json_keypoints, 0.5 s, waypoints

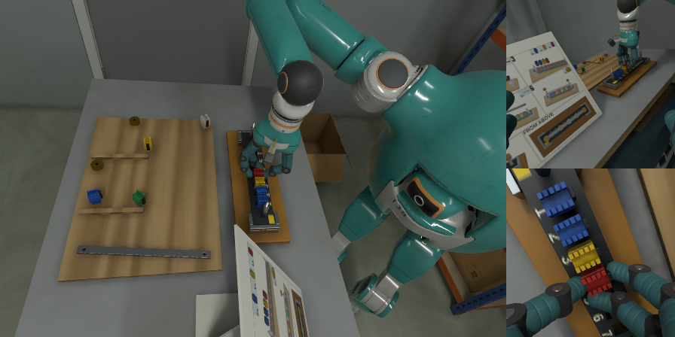R 343 -311 906, 9 -6 -99, 49 -87 10, 7, tips 0 -11 143, 12 22 148, -12 4 142. L 419 159 1069, 15 -97 -20, -96 -9 -28, 126, tips 0 75 145, 12 -74 147, -12 -74 147. Base. Camera 716 -93 1439, -53 -34 -78, -68 72 15
{"right": {"points": [332.6, -304.2, 1025.2, 336.6, -299.8, 904.6, 349.6, -323.2, 907.1], "thumb": [0.0, -11.0, 142.6], "index": [11.5, 21.9, 147.7], "middle": [-11.5, 4.1, 141.7]}, "left": {"points": [401.6, 275.5, 1092.8, 349.1, 152.9, 1048.7, 489.0, 165.6, 1089.0], "thumb": [0.0, 75.1, 145.4], "index": [11.5, -74.1, 146.5], "middle": [-11.5, -74.1, 146.5]}, "base": [0.0, 0.0, 0.000]}

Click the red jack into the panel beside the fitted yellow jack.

{"right": {"points": [334.4, -305.2, 1025.6, 336.6, -298.6, 904.7, 352.0, -326.3, 907.7], "thumb": [0.0, -14.6, 143.4], "index": [11.5, 24.7, 148.3], "middle": [-11.5, 7.1, 142.2]}, "left": {"points": [402.0, 275.3, 1093.1, 349.5, 152.7, 1048.9, 489.3, 165.3, 1089.2]}, "base": [0.0, 0.2, 0.000]}
